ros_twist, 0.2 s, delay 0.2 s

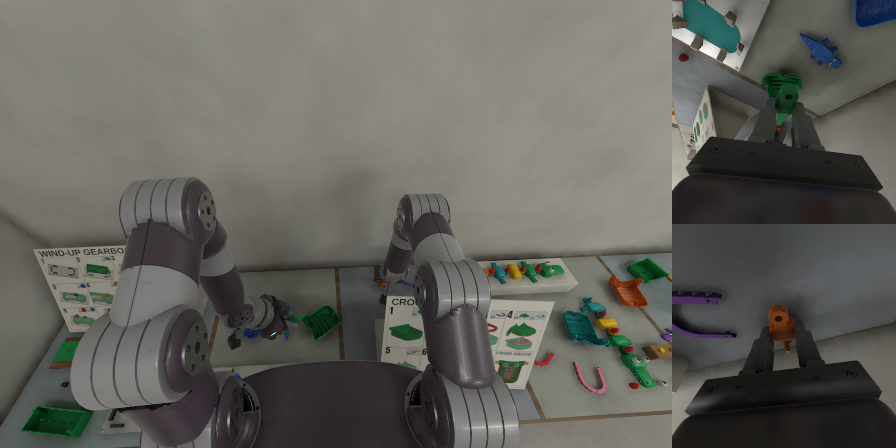R 491 -199 28, 35 -4 -93, 14 99 1, 32. L 293 115 168, 19 -38 -91, 90 44 0, 25. Base. Head -2 49. Camera 21 -3 892, 65 -3 -76, -4 -100 0

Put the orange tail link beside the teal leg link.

right_twist: {linear: {x: 0.012, y: 0.005, z: 0.235}, angular: {x: 0.00, y: -0.05, z: 0.00}}
right_gripper: {position: 0.000}
left_twist: {linear: {x: 0.000, y: 0.000, z: 0.000}, angular: {x: 0.00, y: 0.00, z: 0.00}}
left_gripper: {position: 0.000}
cmd_vel: {linear: {x: 0.000, y: 0.000}, angular: {z: 0.00}}
head: {pan: 0.00, tilt: 0.00}
